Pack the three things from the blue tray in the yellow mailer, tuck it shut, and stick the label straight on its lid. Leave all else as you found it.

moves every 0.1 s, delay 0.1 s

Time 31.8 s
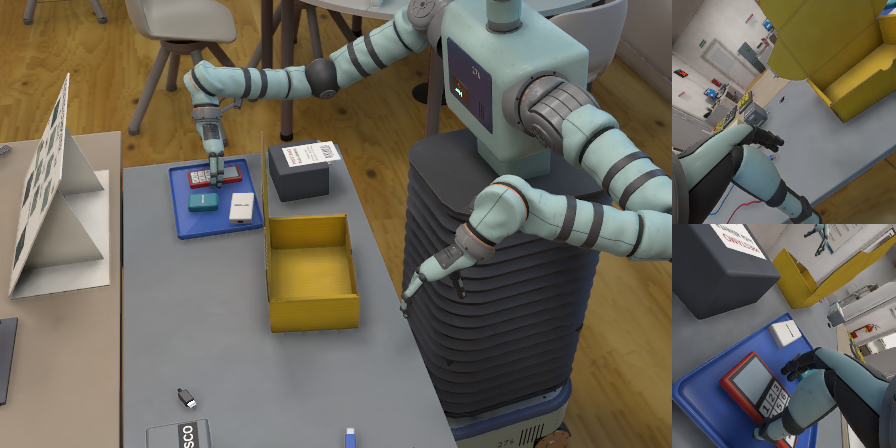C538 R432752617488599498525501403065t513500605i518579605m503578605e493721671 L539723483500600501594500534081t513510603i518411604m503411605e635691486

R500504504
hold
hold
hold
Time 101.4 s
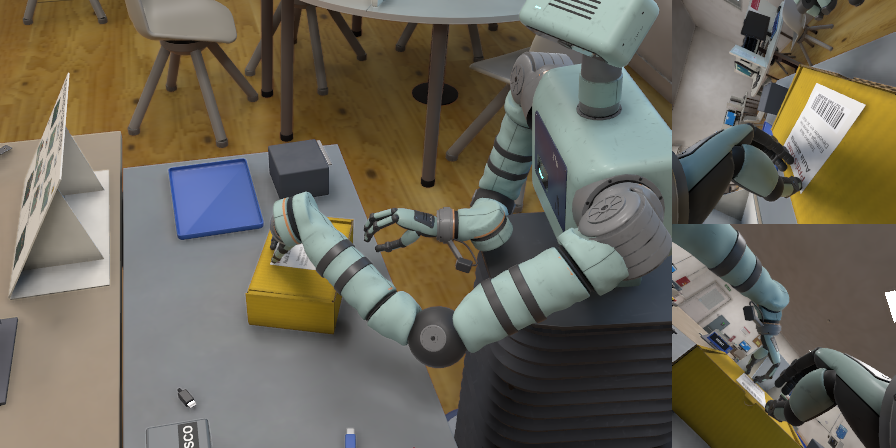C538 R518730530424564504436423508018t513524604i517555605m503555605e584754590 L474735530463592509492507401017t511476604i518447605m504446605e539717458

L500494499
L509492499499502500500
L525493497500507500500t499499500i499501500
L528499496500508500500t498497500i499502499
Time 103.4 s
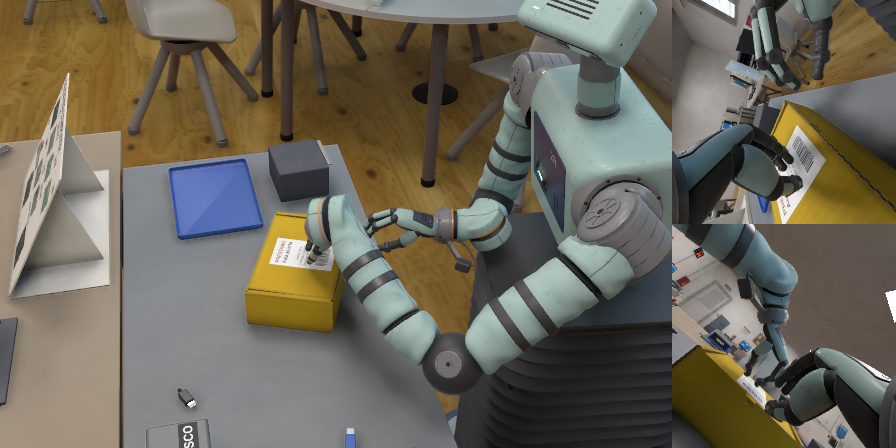C538 R518730530424564504436424508018t513524604i517555605m503555605e584754590 L491734527464593512484506401016t513475604i517447605m504446605e544722450

L513509498
L504512500
hold
L500502500
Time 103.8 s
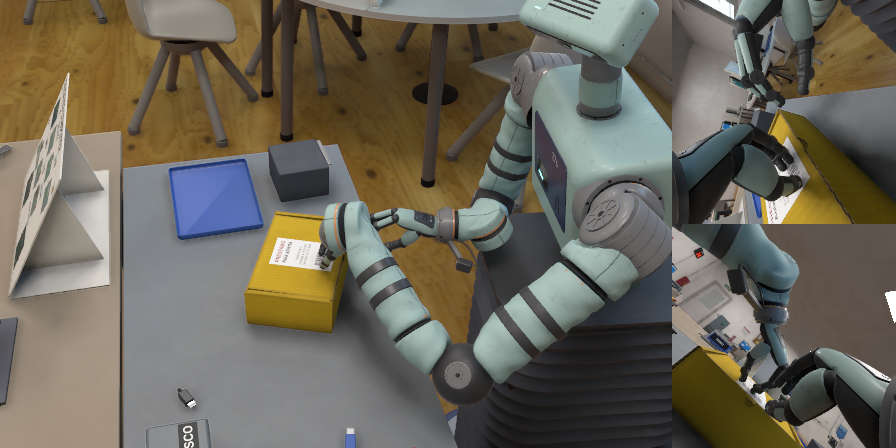C538 R518730529424564504436423507018t513524604i517555605m503555605e584754590 L496736526464592512484506401016t512475604i517447605m504446605e547725447

hold
hold
R501488500t500493500i501507500m500507500 L500493500t501507501i501493501m500494500
R501475500t500488500i501512500m500512500 L500483499t501515500i501486500m500488500
R501462501t500483500i500516500m500515500e488497480 L499472491t501518500i500483500m500486500
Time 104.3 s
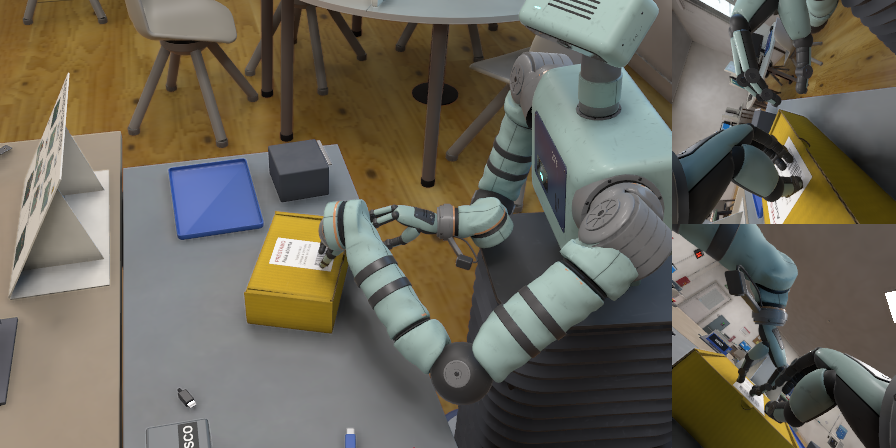C538 R518727529424564504436424508025t513521604i518558605m503558605e583754589 L496734526464593512484506401022t513478605i518443606m504443605e547724447

R501455501t500484500i500515500m500515500e484495474 L498465481t500517500i500484500m500484500
R501459500e486494475 L497465472t500510500
R501470500e486493482 L496469466
R501484500t500498500e489496492 L495471464
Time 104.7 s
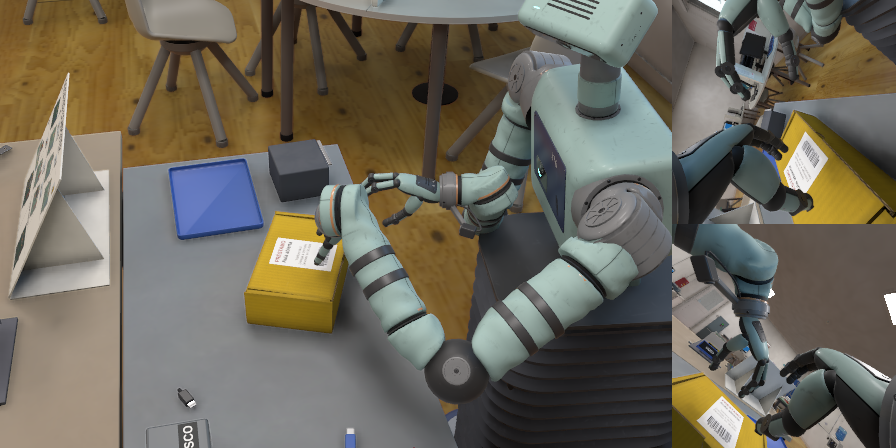C538 R518710530424565504436424507058t513504604i518575605m503575605e578752579 L494721516464593512484506401058t513496605i518425606m503426606e544716440

L495473467
L496478474m500499500
L497484483500500500500e501492492
L499492492
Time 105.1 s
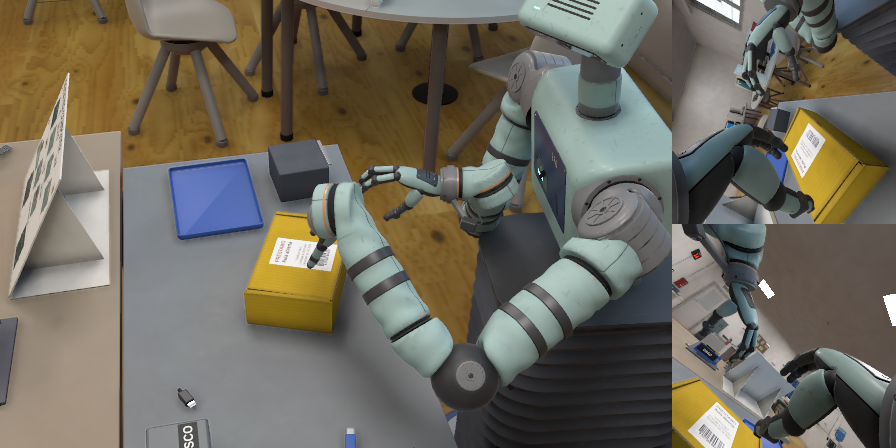C538 R518708529424564504436424507060t512503604i518575605m503576605e575751577 L492710503464592512484507401060t513497605i518424606m503425605e545708431

hold
L501499501
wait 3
R502498501 L501499502
L501499503
hold
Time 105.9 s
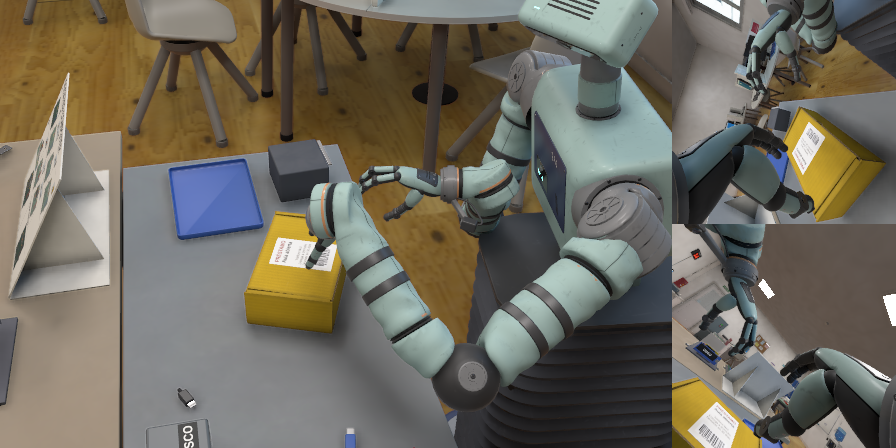C538 R518708529424564504436424507060t512503604i518575605m503576605e576751577 L492710502464593512484507401060t513497605i518424606m503424605e545707430

hold
hold
hold
hold
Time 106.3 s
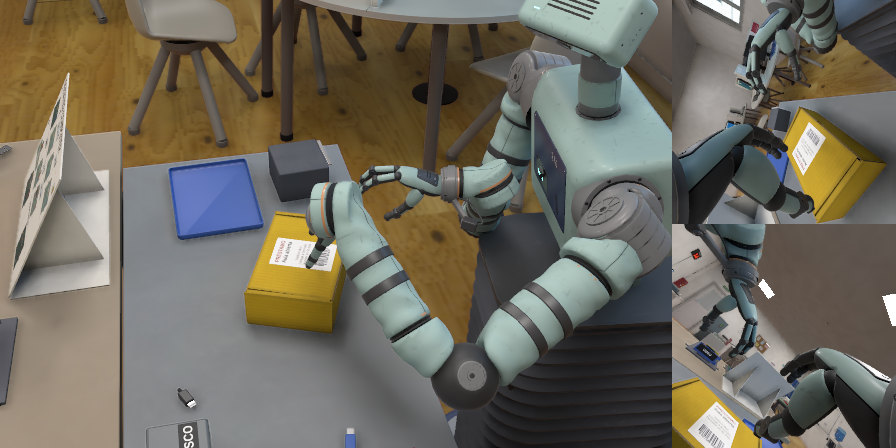C538 R518707529424564504436424507060t512503604i518575605m503576605e576751577 L492710502464593512484507401060t513497605i518424606m503424605e545707430

hold
hold
hold
hold
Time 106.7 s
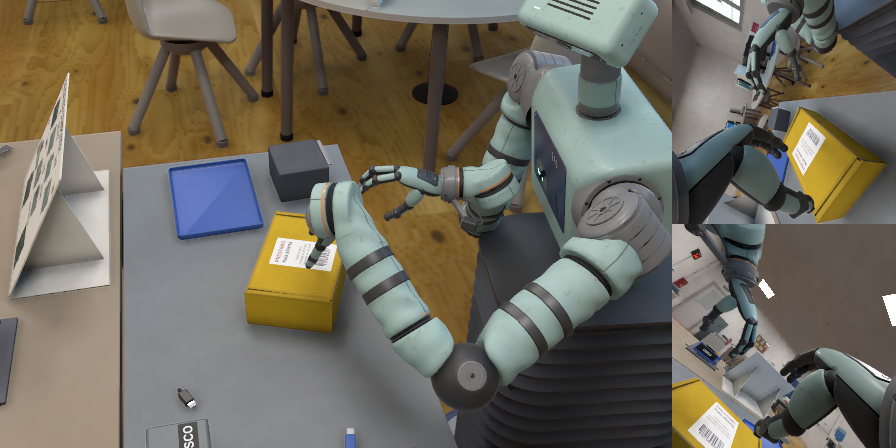C538 R518707529424564504436424507060t512503604i518575605m503576605e576751577 L492710502464593512484507401060t513497605i518424606m503424605e545707430

done
